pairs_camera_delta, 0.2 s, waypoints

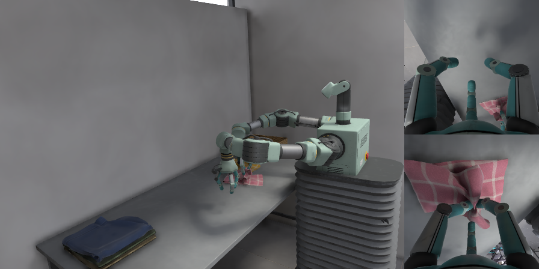R 260 208 1756, 20 96 19, 64 2 -77, 34, tips 0 -4 144, 10 8 146, -50 29 147. L 132 260 1424, 9 97 23, -94 0 33, 56, tips 0 36 147, 31 -18 146, -31 -18 147. Base. Camera 1492, -8 -97 -24

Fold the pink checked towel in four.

R: position x=+11 y=+9 z=-1 rotation rx=-0.6 ry=+0.3 rz=-1.1 grip=-15 thumb thumb_x=+0 thumb_y=+7 thumb_z=-3 index index_x=-12 index_y=-10 index_z=-7 middle middle_x=+0 middle_y=+1 middle_z=+0 | L: position x=+0 y=+0 z=+0 index index_x=+0 index_y=+0 index_z=+0 middle middle_x=+0 middle_y=+0 middle_z=+0 | base forward=+0 left=+0 turn_left=+0.0
